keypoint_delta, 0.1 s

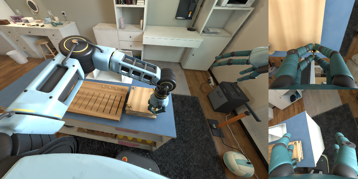R 416 239 320, -11 82 57, 87 35 -33, 112, tips 19 -66 131, 19 66 131, -19 66 131, -19 -66 131. L 115 450 238, -1 100 -1, 99 0 -15, 0, tips 18 8 130, 19 -5 130, -19 -5 130, -19 7 130. Base. Head 17 50. Camera 1330, 0 76 65, 100 0 0

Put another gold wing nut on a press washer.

R500500500t500501501i500500500m500500500r500500500 L502503501498500498499500501t499471481i501538467m501539466r501460465 B500500500
